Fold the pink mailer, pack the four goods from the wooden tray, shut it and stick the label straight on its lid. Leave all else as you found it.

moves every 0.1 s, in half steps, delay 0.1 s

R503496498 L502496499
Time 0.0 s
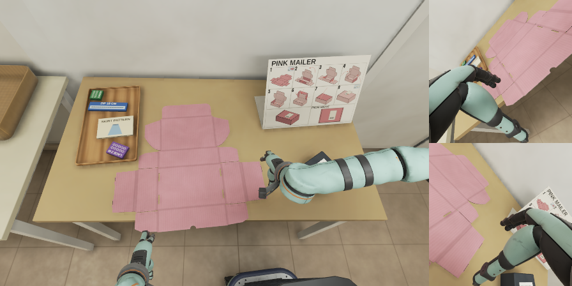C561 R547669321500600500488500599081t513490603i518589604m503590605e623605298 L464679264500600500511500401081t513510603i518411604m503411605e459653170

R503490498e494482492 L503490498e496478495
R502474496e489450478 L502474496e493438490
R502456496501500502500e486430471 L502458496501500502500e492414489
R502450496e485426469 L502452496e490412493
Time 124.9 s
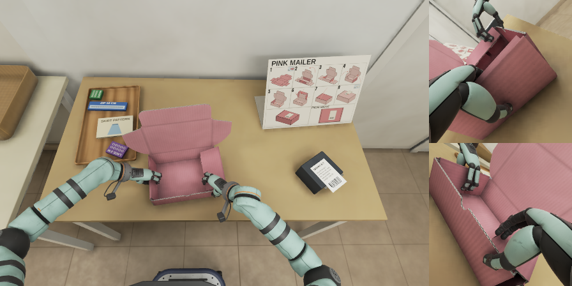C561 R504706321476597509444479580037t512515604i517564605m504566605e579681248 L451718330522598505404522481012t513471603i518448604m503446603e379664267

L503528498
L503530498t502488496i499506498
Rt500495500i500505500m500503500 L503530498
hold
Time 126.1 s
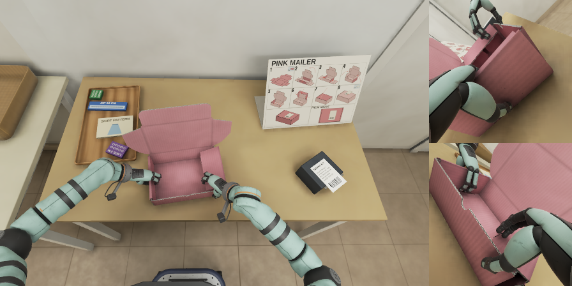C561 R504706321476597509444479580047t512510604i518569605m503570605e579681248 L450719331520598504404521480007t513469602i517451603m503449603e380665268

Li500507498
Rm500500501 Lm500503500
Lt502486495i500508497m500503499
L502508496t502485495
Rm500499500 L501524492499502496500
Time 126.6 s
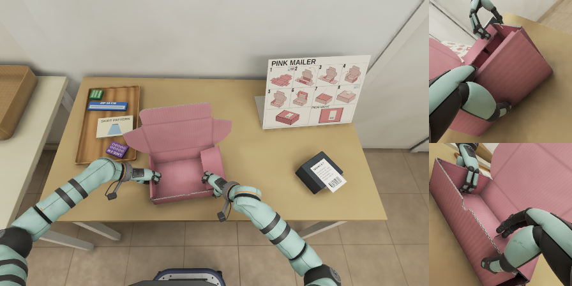C561 R504706321476597509444478580048t512509604i518569605m503571606e579681248 L450719331520598505404521480005t513469603i518452603m503450603e380665268

L500534490
Rm500498500 L500534490i499507498
hold
Rm501497499
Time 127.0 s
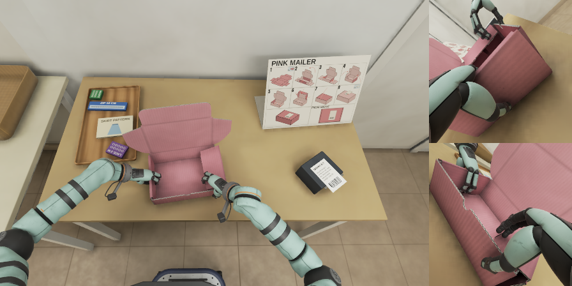C561 R504706321476597509444478580048t512509604i518569605m503571606e579681248 L450720330522597504405522480005t512469603i517452603m503451603e381665268

hold
Rm500497499
Rm500497500 L500534493
L500538493t503487496i500506498m500502500
L500540490
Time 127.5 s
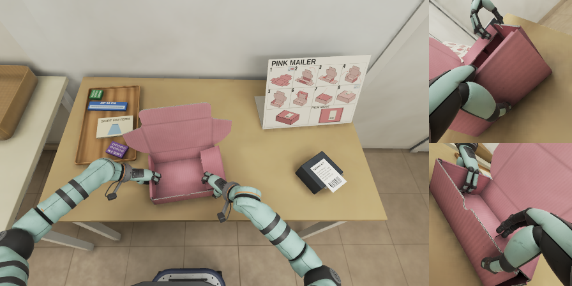C561 R504706321476597509444478580047t512509604i518569605m504570605e579681248 L450720330522597504405522480005t512469603i517452604m503451603e381665268

Lt503488496
L500500503500500500500
Rm499498500
hold
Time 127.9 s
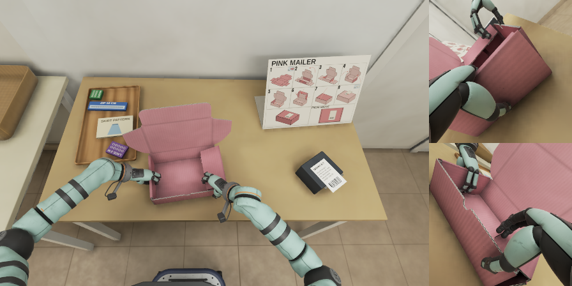C561 R504706321476597509444479580046t512509604i518569605m504568605e579681248 L450719331521598503404521480005t512469603i517451604m503450604e381665268

Lt502487496i500507498m500504499
hold
hold
R507498500504498502500t500497500i500503500m500503500 L500504497t501494498i500503499m500502499
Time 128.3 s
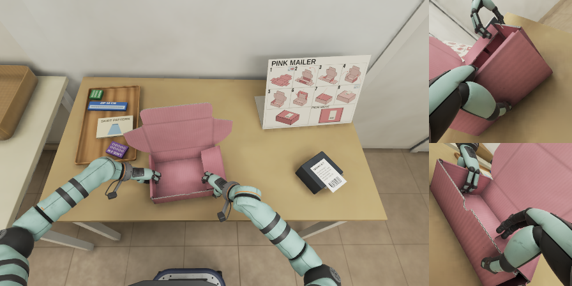C561 R504706321476597509444478580046t512509604i518569605m503568605e579681248 L450719331521598504404522480005t512468603i517451605m503450605e380665268

R517494500508494504500t501500500i500501500m500501500 L502506496t500500499i500500499m500500499
R523494501510492507500t500495500i500505500m500507500 L502508496t500501500i500499500m500499500
R525494504510492507500t500499500i500500501m500503500 Lt500501500i500498500m500498500
R527494503510492507500t500495500i500505500m500507500 L502506496t500501500i500497500m500497500
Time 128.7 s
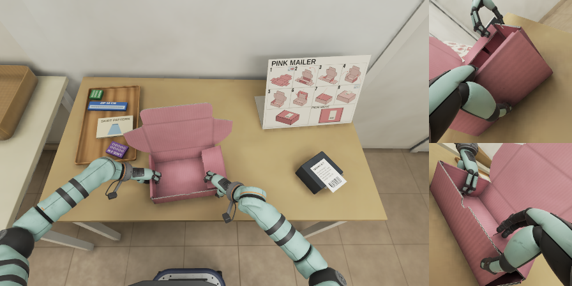C561 R507705322472595514442471576053t513507604i518572605m503572605e584679245 L451719331522597504405522480008t511471603i518450604m503450604e381665268

R527494503511492509500t500498500i500501500m500503501
R525494504511492509500t500494500i500506499m499507500
R524494502510492507500t500497500i500502500m499503500 Lt501500499
R526494501510492507500t500495500i500505500m499507500
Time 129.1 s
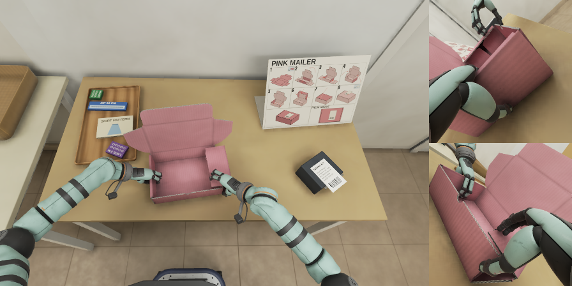C561 R513704323465591520439461569062t512503604i518576605m503579605e590675242 L451719331522597504405523480012t511472603i518448604m503447604e381665268

R526492501510494507500m500503500
R524494502508492504500t500494500i500506500m501505500
R525496504504488502500t500497500i500504500m501498500
R525496504501488502500t500496500i500506500m500501500 Lt501499500
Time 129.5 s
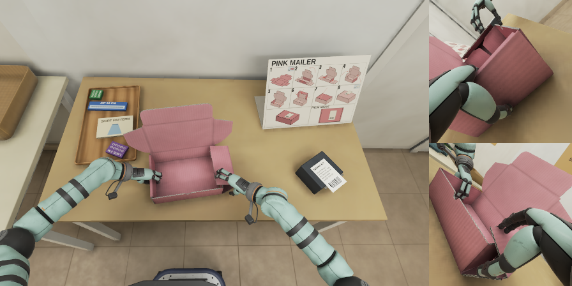C561 R519703324459588524437454562073t512497604i518582605m503584605e595670241 L451719331523597504405523480013t512472603i518448604m503447604e381665268

R525496504500488503500t500499500i500503500m500499500e511482509
R525496504498486501500t500497500i500503499m500503500e506486508
R524496502500486500500t500499500i499500500m500502500e499496506
R524496502501488502500t500497500i500502499m500503500e498500504
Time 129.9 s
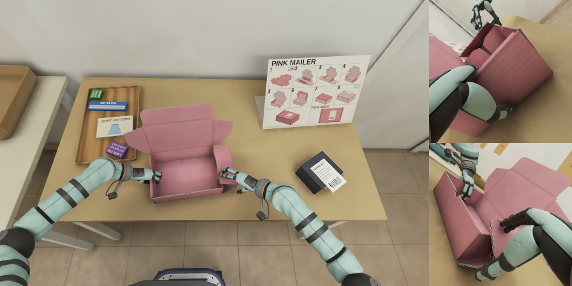C561 R524702325456588519431453556079t512494604i518586605m503584605e596667242 L451719331522597504405523480013t512472603i518448604m503447604e381665268

R522496504500488503500t501500500i500502499m500501500
R516496508501482502500i500501500 Lt500498500
R503500515505474504500t501500500
R496502518506470505500t500501500i501500500
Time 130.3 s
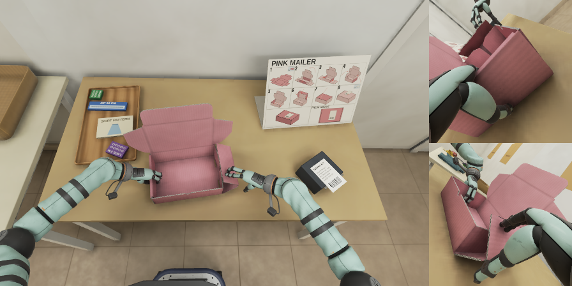C561 R528702326452587515426451546080t513493604i517587605m503586605e593669245 L451719331522597504405523480012t512472603i518448604m503447604e381665268

R492500520508468504500t500508502i500494502m500497500
R492500520508468504500t500517503i500489503m500494500
R494502519507468507500t500526502i499484503m500491500
R489502515506474505500t500518501i499488502
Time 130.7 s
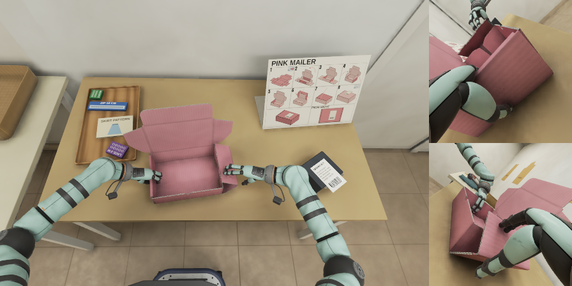C561 R527702331445583507420445524064t513504607i518580607m503582605e585670256 L451719331522597504405523480012t512472603i518448604m503447604e381665268

R483502510502482503500t500517498i499488500m500494500 Li500501500
R479500505500486503500t500502499i500498500m500499500
R479500505500486503500t500501499i500498499m500498500
R479500505500486503500t501511495i500486496m500483499
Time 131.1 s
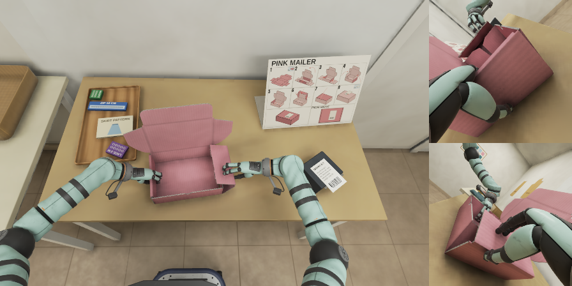C561 R523703333442581500419442511040t513519606i517570608m503575605e579669264 L451719331522597504405523480012t512472603i518448604m503447604e381665268

R480500507501488504500t499492498i501499497m500492499e463504527
R479500508501488504500t499484499i501506498m500501500e458504528 Li499499500
R477502506500486503500t499480499i501512498m500507500e458496528
R478500504502488496500t500491500i500506500m500506501e465496527
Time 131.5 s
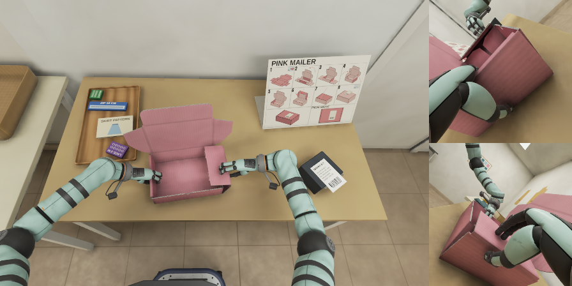C561 R519703334439579494421439502045t513511605i518569605m503569605e571669270 L451719331522597504405523480012t512472603i517448604m503447604e381665268

R476500505507488485500t500498500i500501500m500503500e475492520
R476500505508488480500m500502500
R476498505506488478500 Li501500500
R480500502507492483500t500503500i500497500m500499500
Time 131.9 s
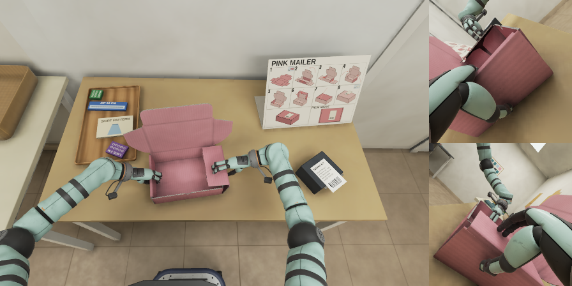C561 R514704336448585492415448492054t513506604i518572605m503573605e567667274 L451719331522597504405523480012t512472603i517448604m503447604e381665268

R486500501t501510500i500493500m500496500
R489500498502500496500t501520498i499487499m500492499 Li500501500
R489500498502502496500t501516499i499490500m500494500
R492498499t500509499i500493500m500495500 L500506497
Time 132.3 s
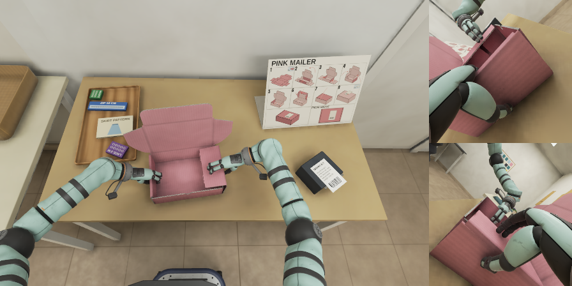C561 R511705336454589494412454489038t513515604i517564605m503568605e566667274 L451719331522597504405523480012t512472603i517448604m503447604e381665268

Rt499503500i500497500m500497500
hold
Lt500498500
Rt499504499 Li500499500
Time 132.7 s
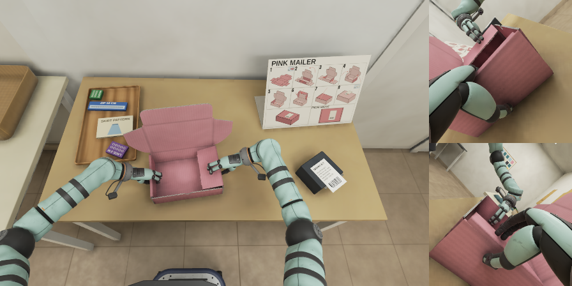C561 R511705336455589494411455489036t513515605i517562605m503564605e566667274 L451719331522597504405523480012t512472603i517449604m503447604e381665268

Rt499503499i500499500
R496506498501500492500t500501500 Lt500498499
R493516497504500478500t500500501i500501500
R493522497504500468500
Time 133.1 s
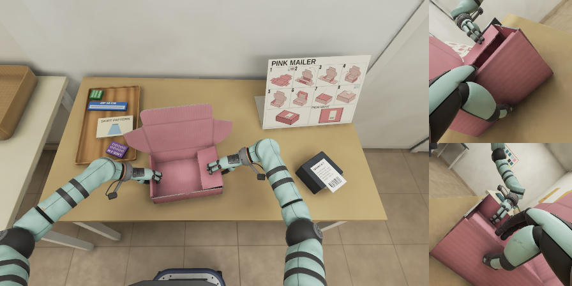C561 R510706336462592495408462489037t513514605i517562605m503564605e566667274 L451719331522597504405523480012t512472603i517448604m503447604e381665268

R495522496504500465500t500501500m500500501
R496522498504500465500t500503499
R496522498505500466500t500509499i500495500m500498500 Li500501500
R499518498504500475500t500508499
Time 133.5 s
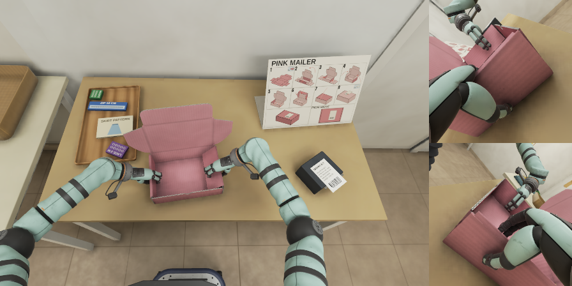C561 R510712336488599499401488488036t513516605i517563605m503565605e566665276 L451719331522597504405523480012t512471603i517448604m503447604e381665268

R503510500502500486500t500508499i500495500m500497499
R504506499501500492500t501508498i500495499m500497499 Lt500498499
Rt501509499i500494499m500497500
R504502499t501508499i500494499
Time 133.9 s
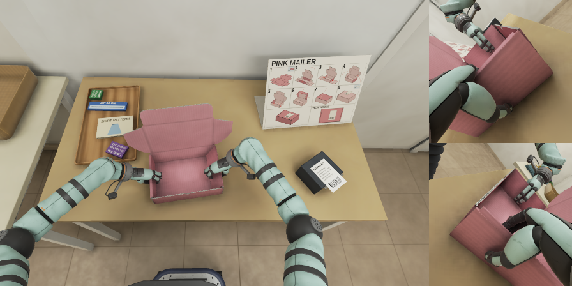C561 R511714336496600500401496488027t513521604i518559605m503561605e566664277 L451719331522597504405523480011t512471603i517449604m503447604e381665268

R506502501500500503500t501509499i500493499m500497500
R507502500499500506500t500510498i500491498m500496499
R507502500499500508500t500511498i500489498m500495499
Rt500511497i499488497m500494498
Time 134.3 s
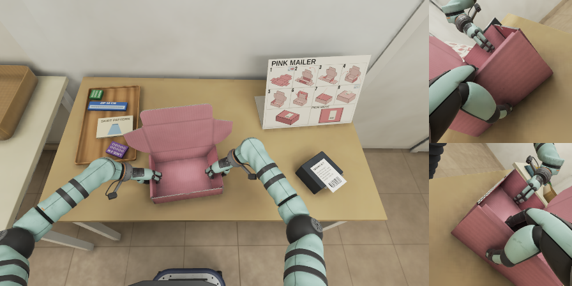C561 R512714336492600499401492488023t513524604i518559605m503560605e566665276 L451719331522597504405523480011t512471603i517449604m503447604e381665268

R504500499t501511497i499487497m500493498 Li499499501
Rt501512496i499486496m500493498 Lt500497500
Rt501513496
hold
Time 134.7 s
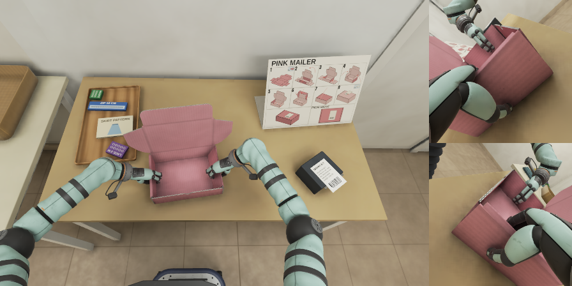C561 R512714336492600499401492488020t513525603i518558605m503559605e566665276 L451719331522597504405523480011t512471603i516447605m503447604e381665268

Rt501514496i500485496m500493498 Li501501499
Rt501516495i499484495m500492498
R502498499501500504500 Lt500498499
R503498500499500508500t502518494i499483494m501491497
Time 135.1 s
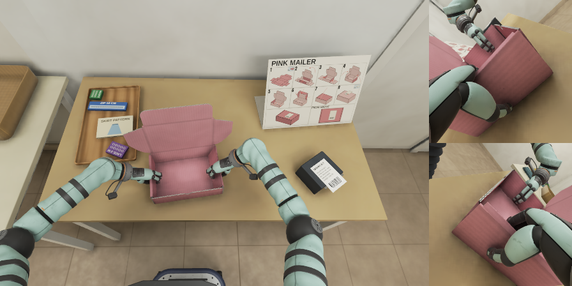C561 R512714336491600499401491488019t513526603i517557605m503558605e566665276 L451719331522597504405523480011t512471603i517448604m503447604e381665268

R503498500498500511500t502519494i500482494
R503498500499500513500t502518494i500483494
R504498499499500513500t502517494m500492497
R504500499498500514500t501516495i499485495m500493497
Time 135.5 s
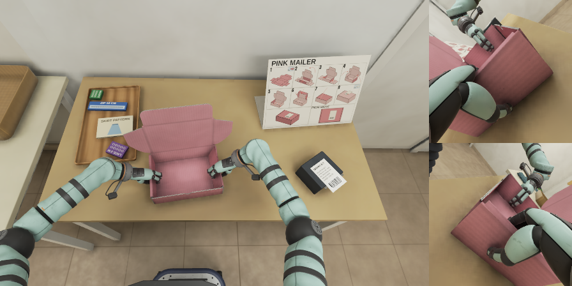C561 R512714336482598498402482488017t513527603i518556605m504557605e566666275 L451719331522597504405523480011t512471603i517448604m503447604e381665268

R504506499498500511500t501515495
R503514498
R502522499t501514496
R499526498t502512496 Lt500498499i500499500
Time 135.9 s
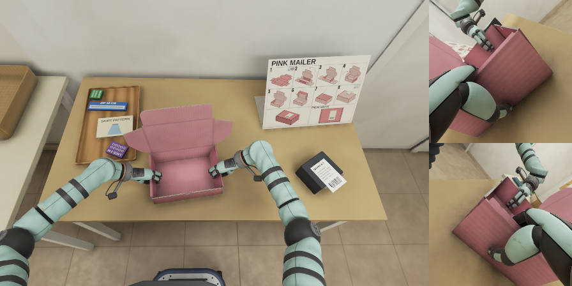C561 R513716337477597498403477488011t513529603i517552604m504554603e565667275 L451719331522597504405523480011t512471603i517448604m503447604e381665268

R499526498i500490496m500497499
R498526497
R498526497
R498530497t502512496i500495499m500500501 Li500501500
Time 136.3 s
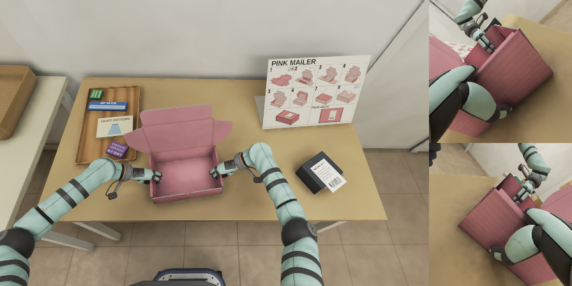C561 R513719337477597498403477488007t513530602i517549603m504551602e563668275 L451719331522597504405523480012t512472603i517447604m503447604e381665268

R498532497
R498532497
hold
hold
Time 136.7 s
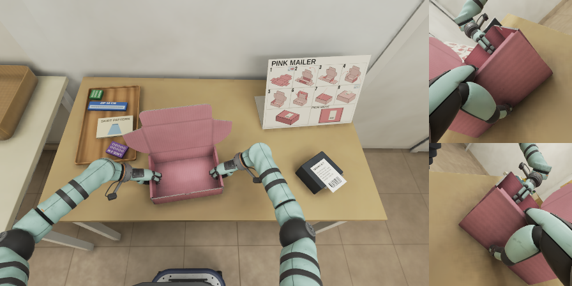C561 R513720337478597498403478488007t513530602i517548603m504552603e562668276 L451719331522597504405523480011t512472603i517448604m503447604e381666268

R499528496 Lt501497499
hold
hold
Li500499500
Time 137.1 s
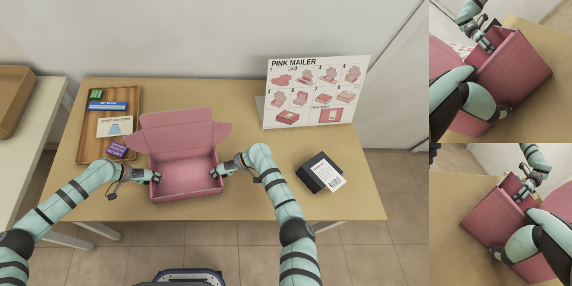C561 R513720337478597498403478488007t513531602i517548603m504552603e562668276 L451719331522597504405523480011t512472603i517448604m503447604e381666268

Lt501499501i500497501m501499501
R499524496499498498500t501510497i500497499m500501500 L501506502500500503500t501504502i500501501m501503501
R499518496499498496500t501508497i500498499 L501504502499500506500t500505502
R499512496498498494500t501507498i500499499 L501502502497500507500i500504500m500505500
R499506496500498493500t501506498m500501500 L501500502499500508500i500505500m500505500
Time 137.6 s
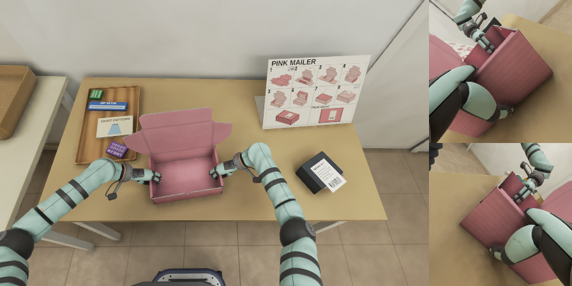C561 R513719337480598498403480488007t513531602i517549603m504552603e563667276 L450719331520598504404521480014t513475605i517449605m504449605e381665268

R498500497501498492500t501508498i500496499m500499500 L500500500499500508500t500501500i500505500m500505500
R498494497500500493500t501507498 L502498499499500508500i500505500m500500499
R498492497501500494500 Lt500498500m500501499
Rt501506499 L499498498t501493499i500503499m500503499
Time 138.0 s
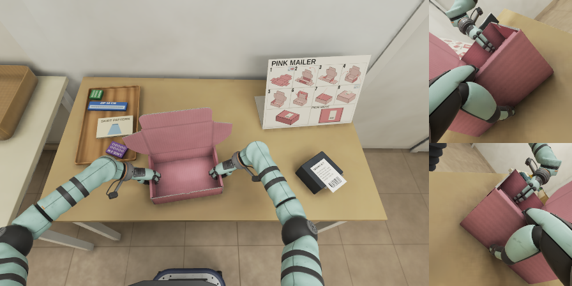C561 R513719337485599498402485487007t513532602i517550604m504552604e564667276 L451719331516599503403516480012t512477605i518453606m504452605e380663269

L498498497500500503500t501489497i500505497m500505499
Rm500499500 Lt501487496i500507496m500505498
Rt501506498i500494499m500498500
R500498497t501507498 Li499507498m500505498
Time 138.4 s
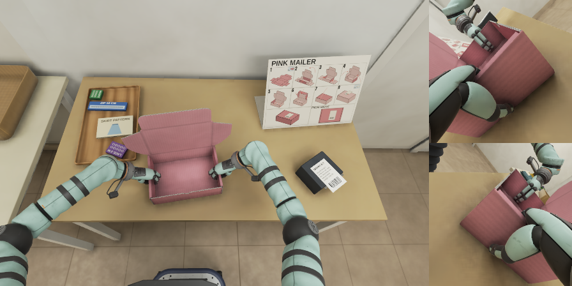C561 R513719337486599498402486487006t513532603i517550605m504552604e564667275 L450719331515599503403515480005t513472604i518455604m504454605e380663269

Ri500493498
R502498496m500498500 L498500497
Rt501508498m500497500
Ri500492497
Rm500497499
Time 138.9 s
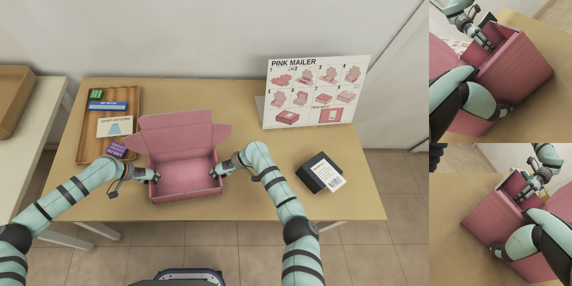C561 R513719336486599498402486487005t513533604i518550605m504552605e564667275 L450719331515599503403515480005t513472604i517455605m503454605e380663269

hold
B500501499
B500504493
B501511482
Rt500507497 B501518471
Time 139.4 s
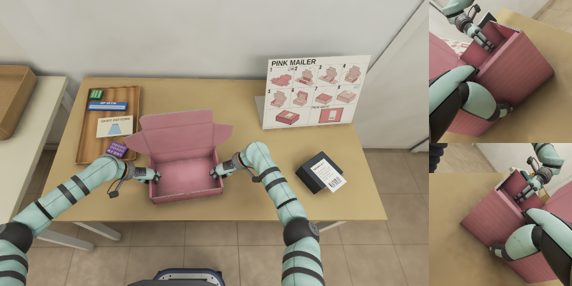C561 R515719335486599499402486489005t513533604i518550605m504551605e564667273 L452719332514599503403515482005t513472604i517455605m503454605e379663272

B502525460
B503532450
B504537441
B504541434
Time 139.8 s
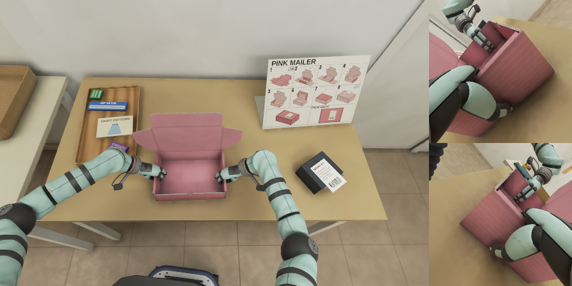C561 R520719330486599501401486504005t513533603i518550605m504551605e560667262 L457719336515599500401515497005t513472604i517455605m503454605e377663288

B505544429
B505546426
B505547424
B505547424
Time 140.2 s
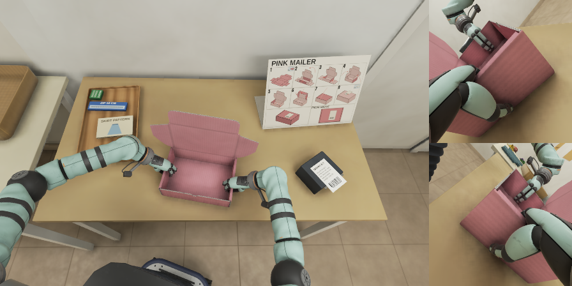C561 R527719321487599504405486526005t513533603i518550605m504551605e550667245 L467719341515599497403515519005t513472604i517455605m503454605e378663312

B505546427
B505543431
B504539436
B503535443
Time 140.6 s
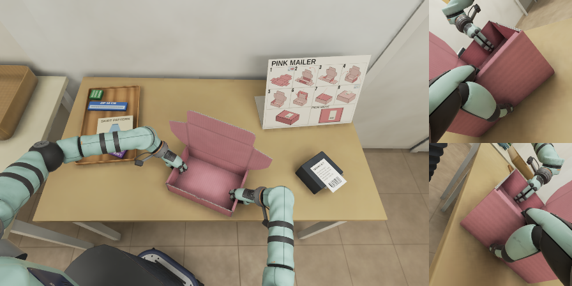C561 R531719311488599507412486546005t513533603i518550605m504551605e538667232 L476719343514599494409515540005t513472604i517455605m503454605e384663334

B503530453
B502523463
L500500497 B501516474
B501509486
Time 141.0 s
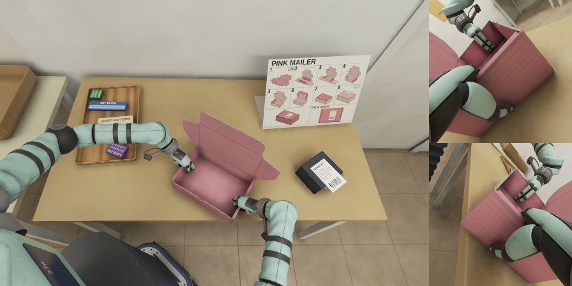C561 R532719306489599508418486556005t513533603i518550605m504551605e530667226 L482719344513599492415515550005t513472604i517455605m503454605e389663345

Lm500506497
hold
hold
hold
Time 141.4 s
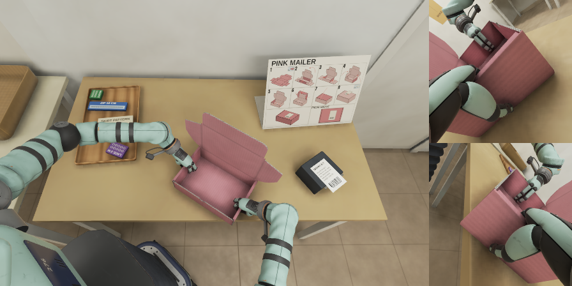C561 R533719305489599508419486557005t513533603i518550605m504551605e529667225 L483719343513599492415515551005t513472604i517455605m503454605e390663346

hold
R484496512 L483498510
R469496522 L469498522
R466496525500498500500 L464498526
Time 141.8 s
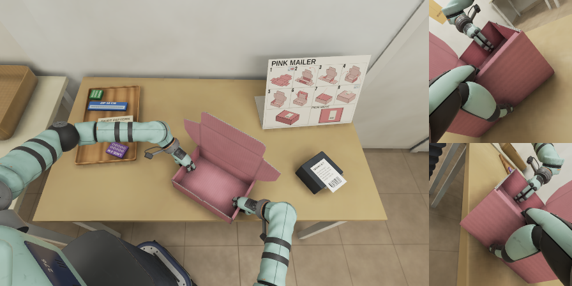C561 R530719308489599508419486557005t513532603i518550605m504551605e528667227 L480719346513599492415515551005t513472604i517455605m503454605e387662346

R467496526 L463498524500498500500
R467498526 L465498523
R466496525t501509497 L466498525
R466496525 L466498525
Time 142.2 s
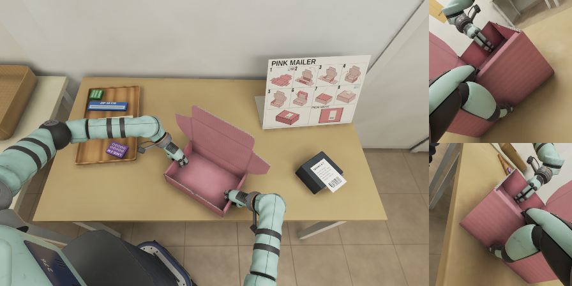C561 R523719314488599508418486556005t513532603i518550605m504551605e525668231 L473719351513599492415515550005t513472604i517455605m503454605e381662347

R467498526500498500500 L464498526500498500500
R469496525 L466498525
R469496522t501506498i499494498m500498500 L466498522t500493498i500505498m501505498
R479498512t500502500i500498500m500499500 L479498512t500498499i500502499m500502499
